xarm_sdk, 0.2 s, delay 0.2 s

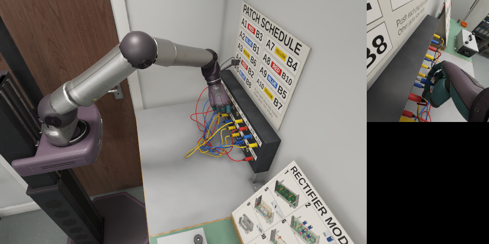R 680 50 195, 30 13 -95, -7 -99 -16, 1, tips 18 35 106, 20 57 108, 7 45 63, -11 43 56, -22 42 51. Base. Camera 346 -641 836, 15 71 -69, 98 -22 -1
arm.set_servo_cartesian([679.8, 50.5, 194.9, -170.6, -16.6, -6.6])
arm.set_gripper_position(10)
arm.move_thumb(18.0, 34.9, 106.2)
arm.move_index(20.1, 56.9, 108.0)
arm.move_middle(6.6, 45.1, 62.8)
arm.move_ring(-10.5, 42.8, 55.8)
arm.move_little(-21.8, 41.5, 50.8)
base.move(0.0, 0.0, 0.0)

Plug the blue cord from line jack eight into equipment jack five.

arm.set_servo_cartesian([695.3, 50.3, 196.8, -170.6, -16.7, -6.6])
arm.set_gripper_position(0)
arm.move_thumb(22.6, 64.0, 85.2)
arm.move_index(25.1, 31.0, 85.2)
arm.move_middle(6.7, 45.1, 62.8)
arm.move_ring(-10.0, 42.9, 55.9)
arm.move_little(-22.1, 41.6, 50.5)
base.move(0.1, 0.0, 0.0)
